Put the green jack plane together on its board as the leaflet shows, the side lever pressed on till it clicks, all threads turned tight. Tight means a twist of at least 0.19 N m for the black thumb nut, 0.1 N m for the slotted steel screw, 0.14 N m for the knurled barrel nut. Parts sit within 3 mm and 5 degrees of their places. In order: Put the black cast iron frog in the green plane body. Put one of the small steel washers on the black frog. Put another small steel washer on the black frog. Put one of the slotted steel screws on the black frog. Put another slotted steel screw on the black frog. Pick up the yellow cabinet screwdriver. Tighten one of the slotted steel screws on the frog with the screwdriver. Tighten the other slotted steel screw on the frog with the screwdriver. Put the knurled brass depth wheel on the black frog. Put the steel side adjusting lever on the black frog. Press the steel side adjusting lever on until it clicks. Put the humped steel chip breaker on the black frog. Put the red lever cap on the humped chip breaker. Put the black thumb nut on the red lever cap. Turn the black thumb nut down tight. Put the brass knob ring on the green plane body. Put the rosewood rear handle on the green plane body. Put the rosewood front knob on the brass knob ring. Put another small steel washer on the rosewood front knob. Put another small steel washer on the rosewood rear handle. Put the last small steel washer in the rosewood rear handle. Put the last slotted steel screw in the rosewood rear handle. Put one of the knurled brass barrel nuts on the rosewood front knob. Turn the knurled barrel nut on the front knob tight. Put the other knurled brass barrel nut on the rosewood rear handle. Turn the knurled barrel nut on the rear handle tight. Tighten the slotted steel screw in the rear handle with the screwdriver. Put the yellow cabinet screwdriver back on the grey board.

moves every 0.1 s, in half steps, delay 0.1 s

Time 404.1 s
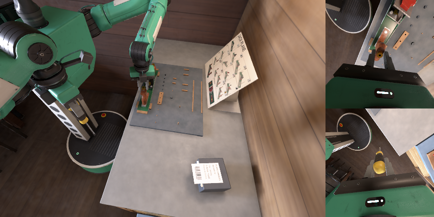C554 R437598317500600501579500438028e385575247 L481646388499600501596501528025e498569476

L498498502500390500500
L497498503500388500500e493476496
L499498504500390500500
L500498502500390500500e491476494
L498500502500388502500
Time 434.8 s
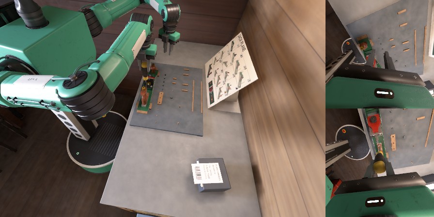C554 R482624400501600500599499484028e456571311 L512634450500600500578500438027e471584533

R494500499502526500500
R494500499500504500500
R494500499500478500500
R496500499502496502500
R498500498502524502500
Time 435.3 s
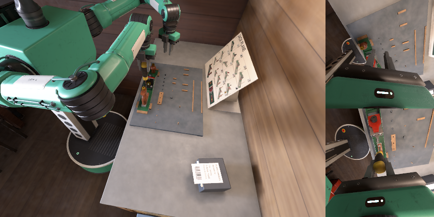C554 R481624400501600500599499484028e456571310 L512634450500600500578500438027e471584533

R498498500500514500500
R498498500500492500500
R498498500500488500500
R498498498
hold
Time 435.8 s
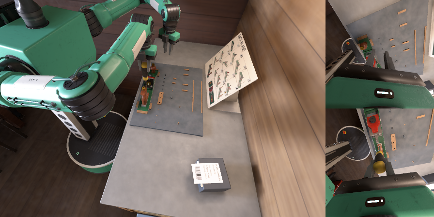C554 R482625400500600500598500480028e456571311 L512634450500600500578500438027e471584533

hold
R496500499500504500500
R496500499500514500500
R496500499500550500500e495484503
R496500499500588500500
R496500499500608500500
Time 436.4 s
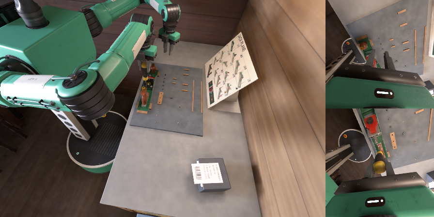C554 R482625400500600500593500463028e456570311 L512634450500600500578500438027e471584533

R496502501500614500500
R498502500500616500500
R498502500500618500500e488462510
R498502500500618500500
R498500502498608498500
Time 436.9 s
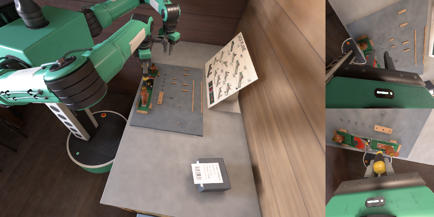C554 R481625401499600501512501401028e453561312 L512634450500600500578500438027e471584533

R498496500498562498500
R498490498500504500500
R499490496500452500500
R497494497500416498500
R497496497500400498500
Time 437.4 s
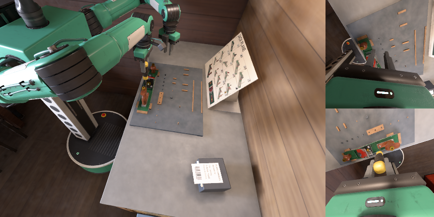C554 R482624401499600501479500402028e451557313 L512634450500600500578500438027e471584533

R497498497500396500500
R498498500500398500500
R498498500500396500500
R497498497500394500500
R497498497500396500500
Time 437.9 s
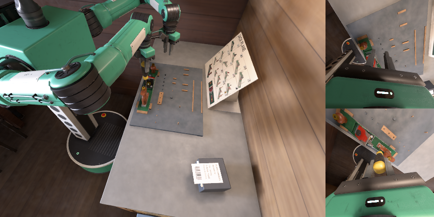C554 R482623401500600500569500428028e455566311 L512634450500600500578500438027e471584533

R498498498500398498500e507522497
R498498498500398500500
R498498498500396500500
R500498500500396500500
R500498500500396500500
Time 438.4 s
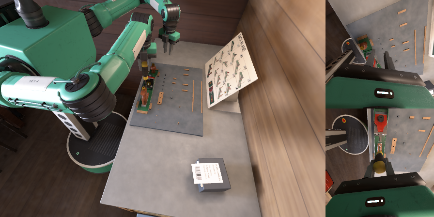C554 R482623400500600500596500527028e457575310 L512634450500600500578500438027e471584533

R498498502500396500500
R498498500500396500500
R498500500500404500500
R498504500500440500500
R496504499500480500500
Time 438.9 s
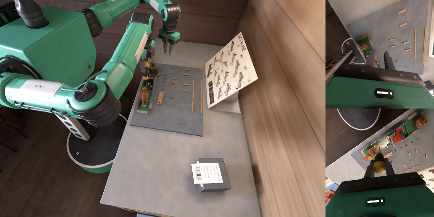C554 R482624400500600501541500591028e459580311 L512634450500600500578500438027e471584533

R496502499500496500500
hold
hold
hold
R498498498500504500500
R497500497500514500500
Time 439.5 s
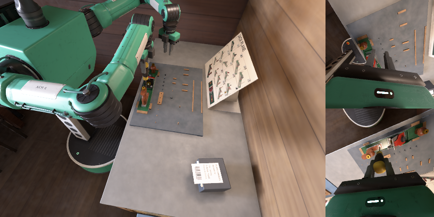C554 R482625401500600501533500594028e459581311 L512634450500600500578500438027e471584533

R497500497500546500500
R497500497500580500500
R497500497500596500500e494478499
R495500497498604500500
R495500497498604500500
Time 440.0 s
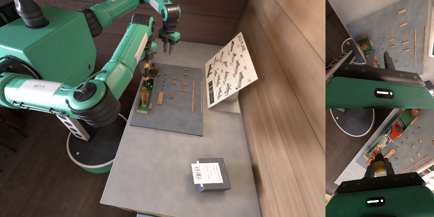C554 R482625400500600501576500565028e458578310 L512634450500600500578500438027e471584533

R495500497498604500500
R497500497498604500500
R496500499498608500500
R496500499498608500500e493470505
R496502499498606500500
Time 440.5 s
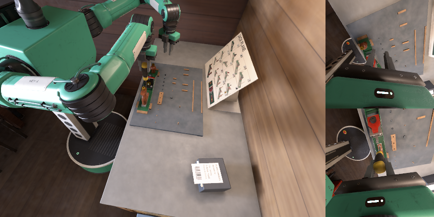C554 R482625400500600501596500471028e456572310 L512634450500600500578500438027e471584533

R496502499498604500500
R496502499498606500500
R496502499500606500500
R496502499500606500500e490468510
R498502500498606500500
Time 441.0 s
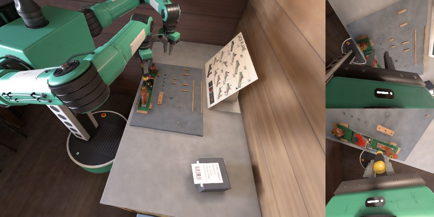C554 R481625401500600501527501404028e454564311 L512634450500600500578500438027e471584533

R498500500498598500500
R498496500498556500500
R497490497500502500500
R497490495500452500500
R497494497500414500500
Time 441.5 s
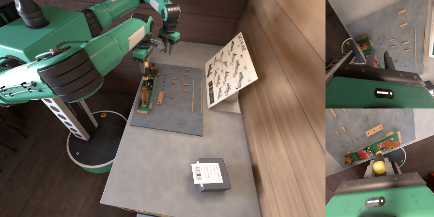C554 R482624401500600501471501404028e452559312 L513634450500600500578500438027e471584533

R496496499500400500500
R498498500500398500500
R498498498500396500500
R497498497500396500500
R497498497500398498500e507524495
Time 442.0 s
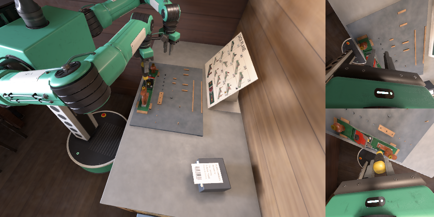C554 R482624401500600500561500421028e455568311 L512634450500600500578500438027e471584533

R498498498500396498500
R498498498500396500500
R498498498500396500500
R498498500500394500500
R498498500500396500500
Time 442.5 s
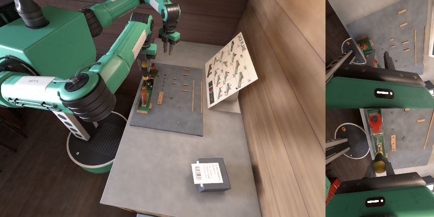C554 R482624400500600501600500498028e457573310 L512634450500600500578500438027e471584533

R498498500500396502500
R500498500500398500500
R500498502500398500500
R498500500500404500500
R496504499500440500500
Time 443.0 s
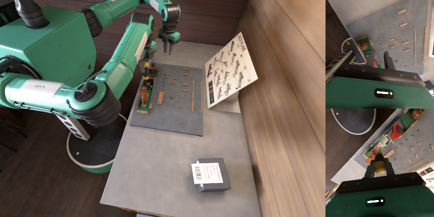C554 R482624401500600500556500583028e459580311 L512634450500600500578500438027e471584533

R497504497500478500500
hold
hold
hold
R496500499500504500500
R497502497500514500500
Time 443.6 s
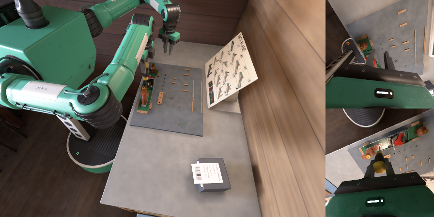C554 R482624401500600501532499595028e459582311 L512634450500600500578500438027e471584533

R497500497500546500500
R497500497500580500500e496482499
R497500497498596500500
R497500497498604500500
R497500497498606500500
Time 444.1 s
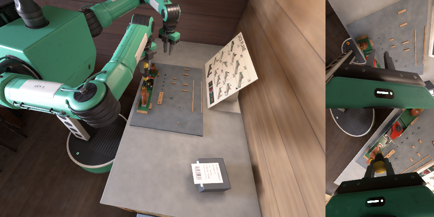C554 R482625400500600501582500557028e458578310 L512634450500600500578500438027e471584533

R497500497498606500500
R495500497498604500500
R494500499498604500500e493470505
R494502499498606500500
R496502499498606500500
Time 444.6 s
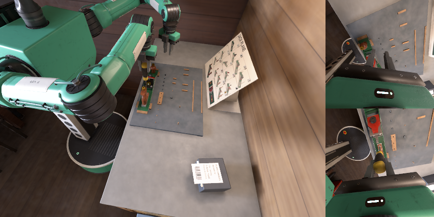C554 R482625400500600501596500471028e457572310 L512634450500600500578500438027e471584533

R496502499498606500500
R496502499498604502500
R496502499498604502500
R496502499498606500500
R496502499498606500500e490466510
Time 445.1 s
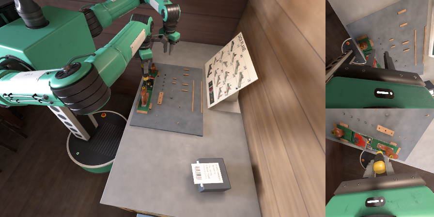C554 R482625401500600501527501404028e454565311 L512634450500600500578500438027e471584533

R498500500500596500500
R498496498498554502500
R497492497498504502500
R497490497498452500500
R497492497500414500500
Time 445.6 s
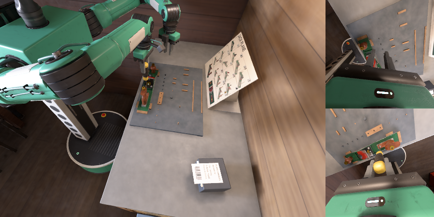C554 R482625401500600501466501406028e452559313 L512634450500600500578500438027e471584533

R497496497500398500500
R497498497500396500500
R496498499500398500500
R498498498500398500500
R498498498500398498500
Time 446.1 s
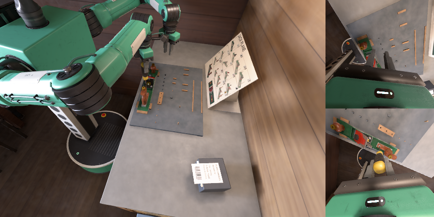C554 R481624401500600500554500416028e455567311 L512634450500600500578500438027e471584533

R498498498502396500500e507524497
R498498498500394500500
R498498500500398500500
R498498500500396500500
R500496498500396500500
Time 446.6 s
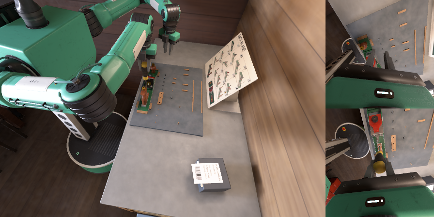C554 R482624400500600500600500497028e457574311 L512634450500600500578500438027e471584533

R498496500500398500500
R498498500500396500500
R498500500500394500500
R498502500500402500500
R498504500500440500500
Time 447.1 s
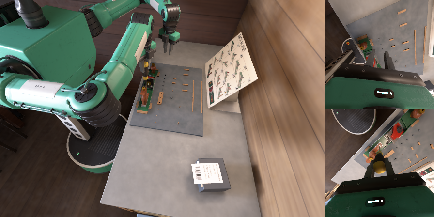C554 R482624400500600500556499583028e459580311 L512634450500600500578500438027e471584533

R496504499
hold
hold
hold
R498494500
